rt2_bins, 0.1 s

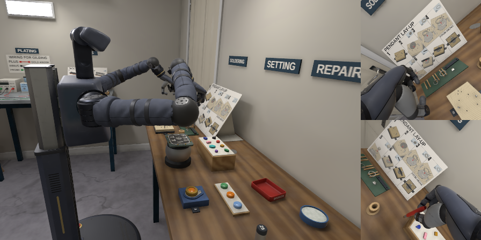R 524 -141 214, 2 0 -100, 99 14 2, 1, tips 15 36 124, 16 59 125, 7 44 66, -10 42 59, -22 41 53. L 529 199 203, 0 0 -100, -96 26 0, 19, tips 17 -23 106, 17 -70 107, 6 -43 74, -10 -40 66, -21 -39 60. Base. Camera 41 -1014 464, 40 86 -31, 91 -41 3

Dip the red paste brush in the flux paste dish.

0 131 107 130 128 127 122 255 128 128 128 128 128 128 128 128 128 128 128 128 128 128 128 128 128 128 128 128 128 206 128 128 128 128 128 128 128 128 128 128 128 128 128 128 128 128 128 128
